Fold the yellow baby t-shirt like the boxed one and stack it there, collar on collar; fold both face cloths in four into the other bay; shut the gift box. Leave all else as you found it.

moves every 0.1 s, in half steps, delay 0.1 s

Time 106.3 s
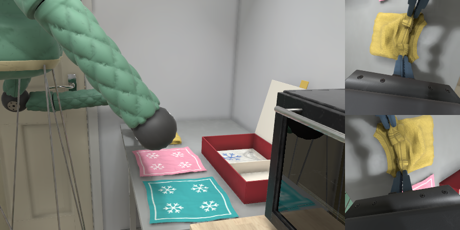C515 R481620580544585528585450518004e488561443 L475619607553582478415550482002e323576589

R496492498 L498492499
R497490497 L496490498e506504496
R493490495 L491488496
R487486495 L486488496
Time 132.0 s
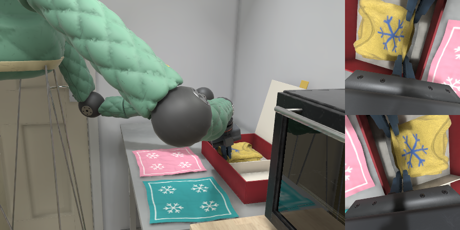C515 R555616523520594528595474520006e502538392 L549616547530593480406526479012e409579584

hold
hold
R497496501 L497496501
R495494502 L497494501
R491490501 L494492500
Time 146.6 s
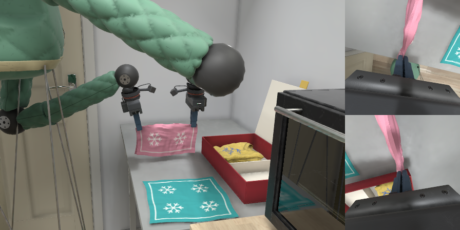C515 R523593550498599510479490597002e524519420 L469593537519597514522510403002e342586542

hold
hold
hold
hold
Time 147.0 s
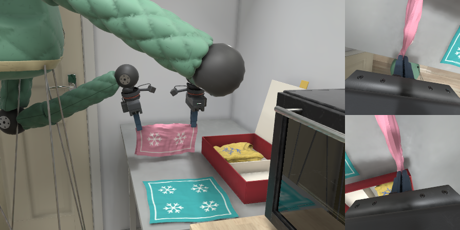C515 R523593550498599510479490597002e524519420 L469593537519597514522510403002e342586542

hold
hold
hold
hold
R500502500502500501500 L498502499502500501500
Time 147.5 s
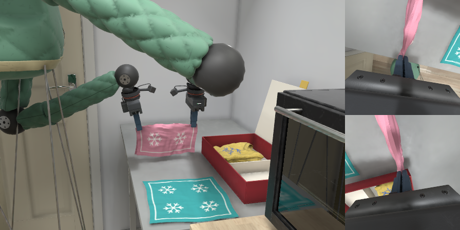C515 R523593550498599510479490597002e524519420 L469593537519597514522510403002e342586542

R499508497 L499508497
R499514493502500501500 L499514493502500501500
R499516491504500500500 L499516491503498503500
R500516489 L500516489503498503500
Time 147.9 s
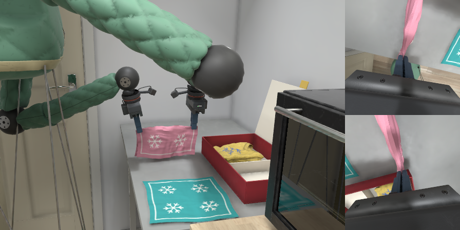C515 R523596548497599512479488597002e523520418 L470596536517597516522512403002e342586542

R500516489504500500500 L501516487503500503500
R501514487504500502500 L499516487504500502500
R501512483504500502500 L500512485504500502500
R502508479504500500500 L501510481503500503500
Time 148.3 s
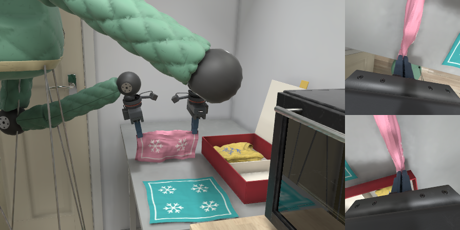C515 R524600545496599515479485597002e521522414 L470600533515597518522515404002e343586540

R503508477504500500500 L503508477504498506500
R503510477506500500500 L504508476505498504500
R504512476 L504510476505500504500
R503512477504500502500 L502512479505500504500
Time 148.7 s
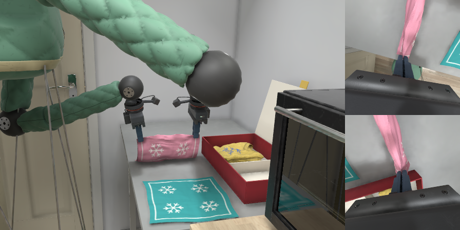C515 R525602540496598518479481596002e519522407 L471602527512597522522519404002e346587537

R504512480506500502500 L502514479503500503500
R504514480506502500500 L502516479503500503500
R501516481506500500500 L502514479505498504500
R501518481506500500500 L502516479505498504500
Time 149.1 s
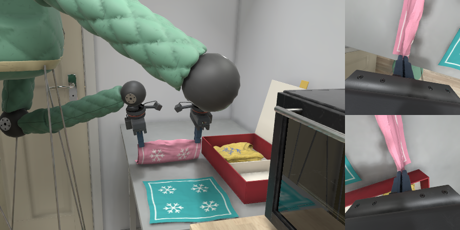C515 R526606535495597522479477595002e517523401 L472606523508596525522523405002e349587535

R502518479506500500500 L501518481505500504500
R502518479506500500500 L502520479505500504500
R502518479506500502500 L502518479505498504500e526504496
R503520477506500502500 L502520479507498505500e532506511
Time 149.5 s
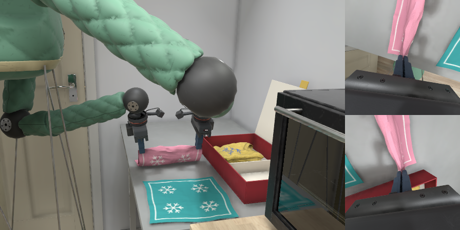C515 R527610531494596527480473594002e514525396 L473610518505596529522527406002e351587533

R503522477508500501500 L502522479506500507500e533506509
R504522480508500501500 L503524477506500507500e530502495
R503524477508500501500 L503524477506498507500
R500522478508500501500 L503520477507498505500
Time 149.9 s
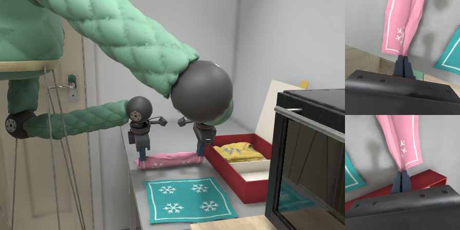C515 R528616526493594532480467592002e511526390 L474616513500594533521533408002e356588533

R502520479508500501500 L502520479507500505500
R503518482506500500500 L501520481504500506500
R501520481506500500500 L501520481504498506500
R501518481506500500500 L501518481504498506500
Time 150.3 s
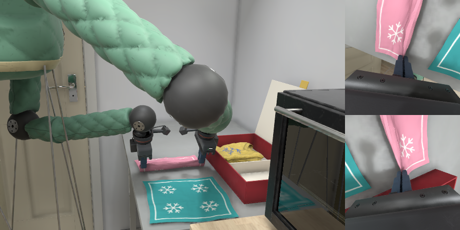C515 R529621521492593537480462590002e508527385 L475621509496593537521537409002e359587530

R503514482 L501514481504500506500
R502510486504500502500 L502510486502500505500e529502499
R499508491 L500508489503500503500e530504512
R500504496 L499504497e522502509
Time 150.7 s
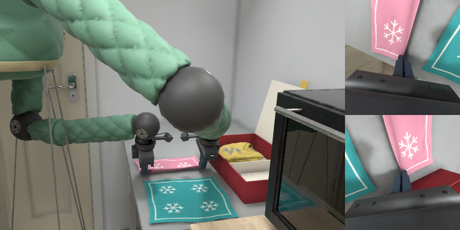C515 R530624518491591540480459589002e506528382 L476624505492591540519540411002e363588529

Le513500501
hold
hold
R497496501501500498516 L498496499500500500516
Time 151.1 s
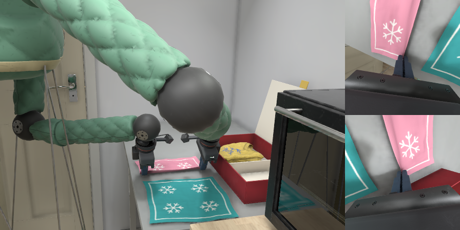C515 R530624517491591540480459589002e506528382 L476624505492591540519541411002e364588530

R497494501
R498494499 L498494499
R498492499 L498494499
R498492495 L500492496
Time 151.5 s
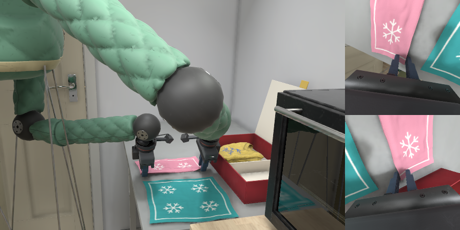C515 R530623517492591540480459589018e506527382 L476623504492591540519541411018e364588530

R500490489 L500492489
R501490487 L502490486e522500498
R501486487 L501486487e525502508
R499482491497500501500e509484495 L500480494498500499500e519502506
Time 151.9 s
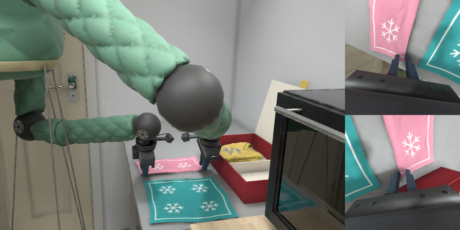C515 R531622515492591540480459589018e506526379 L477622502492591540519541411018e366588530

R498474495494500500500 L497476497494500500500
R498464499490500498500 L496474498492500499500
R498462499490500498500 L498480499
R498472499
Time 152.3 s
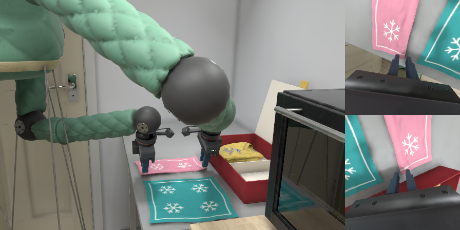C515 R531615514492593535480464591018e508522379 L477617501493593536519537409018e366588529

R498490499496500498500
R497496501
hold
R497496501500502500516 L497498503498500499516
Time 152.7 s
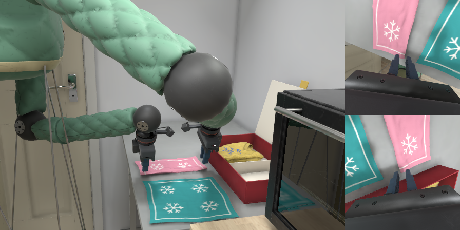C515 R531614513493594533480466592018e509521379 L477617501492593536519537409018e366588529

R496494500499504502500 L497496512498504499500e499498493
R493492495498508504500 L498494521496510500500e492498492
R492492492498514504500 L498492530494514500500e490498494
R492490492498518504500 L498490536494518500500e491500507
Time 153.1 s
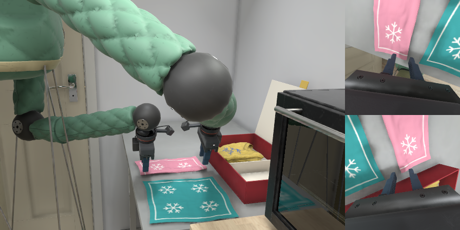C515 R530613512493594533488466593034e508521378 L477616506495594533512534407034e363587529

R492490492496520505500 L498490540493520501500e490500509
R491490490495522507500 L501490544491522501500e489500506
R489490489497524507500 L503490545491524501500e492504520
R488488486497526507500 L501490548491528501500
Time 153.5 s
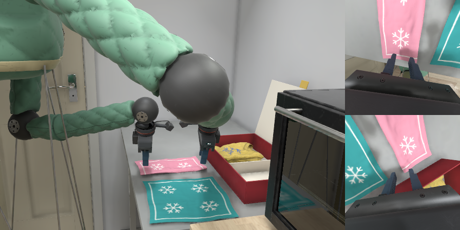C515 R529612510494595532503468595034e507522376 L478615513499596528498528404034e359588532

R488488488494528508500 L501490550489530500500
R487488490494528508500 L501490548487530499500
R487490490495528507500 L501490548487530501500
R487490490495528507500 L502490546488532502500
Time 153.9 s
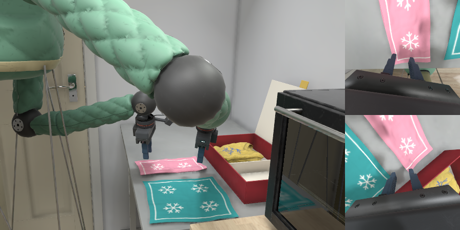C515 R527610508495595530525472593034e504522373 L478613524504598519476520405034e357589545

R484490491494530508500 L502490542488532502500
R486490492494530508500 L501492539487530501500
R486492492496530509500 L501492535487530499500
R487494495496528509500 L501494529489530500500
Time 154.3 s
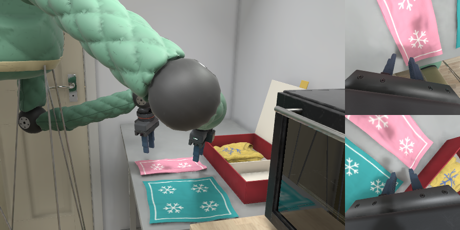C515 R524608506495596527546478586034e502524371 L479612532507599509454511412034e357589557

R486496498494528508500 L502494522488530502500e518496566
R487496501495526507500 L500496515488528502500e519496564
R486498503497524507500 L500498511490526498500
R483500504498522506500 L502500505493524497500
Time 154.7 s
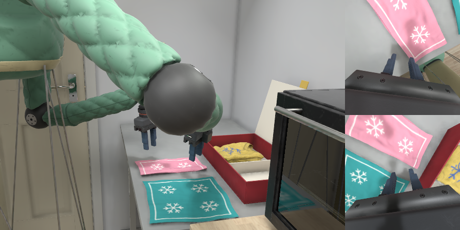C515 R521608506494597525565484574034e501526371 L480611536508600499435505424034e358588570

R479502504498524506500 L507502503493524497500
R478504506500524506500 L511504500493524497500
R477506508500524506500 L514506502492524499500
R476508510498524506500 L517508501492526499500
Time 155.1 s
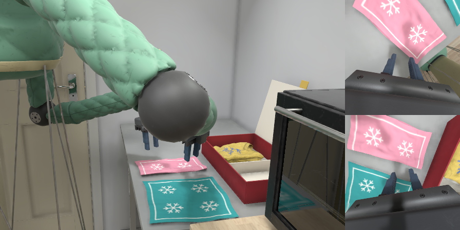C515 R517610507494597526578488561034e498529372 L483613536508599492422502437034e360587576

R472510510498526506500 L522510500491526496500
R471510512500526506500 L522510500491526496500
R471512512500524506500 L520508498491526496500
R474512511498524506500 L523510497493526497500
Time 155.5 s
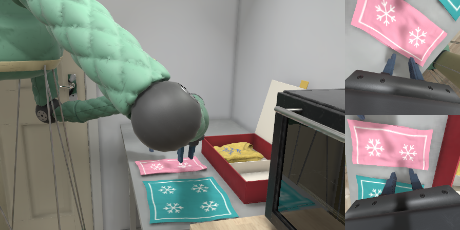C515 R511613509495597526589493546034e495534373 L488615535508598484412500453034e365586582

R472512510498524506500 L523512497493524497500
R472512510500522506500 L524510499493522497500
R475510509500520506500 L520510498493520497500
R477510508498518504500 L518508499494520498500e529498508
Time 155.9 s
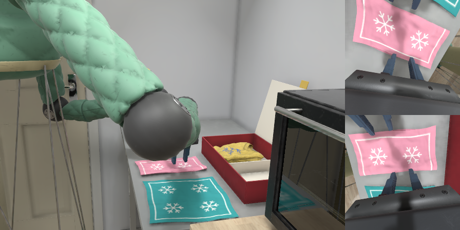C515 R507615510494596526595497533034e491539374 L493618535507597479406500467034e370585587

R481508509498516504500 L518506499494518498500
R484508508498512504500 L516506498494514498500
R487506505499510502500 L512504498496510498500
R490504504499508502500 L507502499498506499500
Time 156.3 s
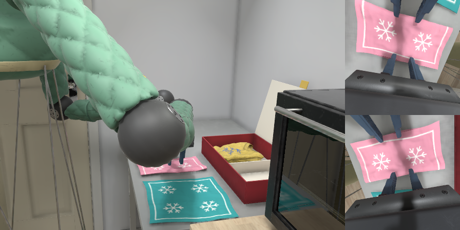C515 R503618512495597525598500522034e489542375 L497620534506597475402500478034e375584588

R492500503 L502500501498504499500
hold
L497498501
hold
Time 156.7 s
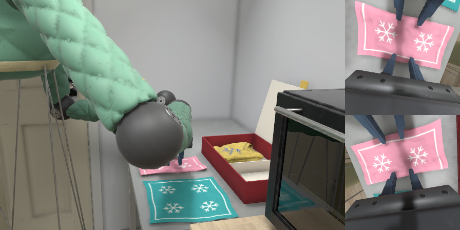C515 R503618512494597525598500521034e489543376 L497620534506596474402500479034e375584589

hold
R497502501 L497502501
R497508501 L498506499
R497514503 L496510498498500499500
R497518503 L496512498
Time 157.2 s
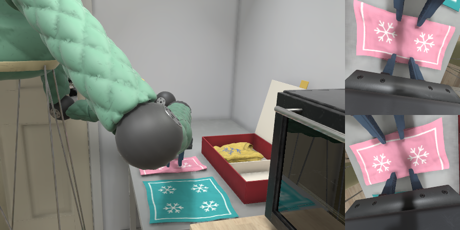C515 R503620512494597525598500521034e488543376 L497622534506596474402500479034e375584588

R497520501501500498500 L496514500496498498500
R497520501e501502507 L496514500
R497514501 L496510500498500499500
R499508502 L497506501
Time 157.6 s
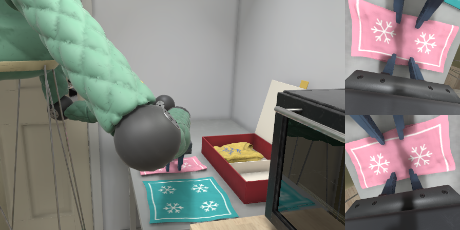C515 R503624512495597526598500521034e488544377 L496625534506596472402500478034e373584588

hold
R498502499
hold
hold
R497502501500500500497 L497504501500500500497
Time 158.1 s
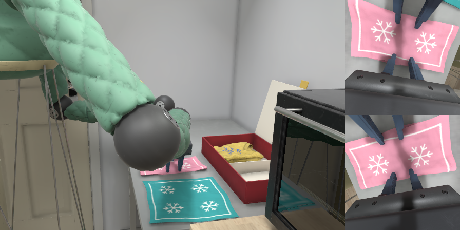C515 R503625512495596526598500521034e488544377 L496625534506596472402500479034e373584588

hold
L497504501500500500497
R498502499498500499497
L497504501500500500497
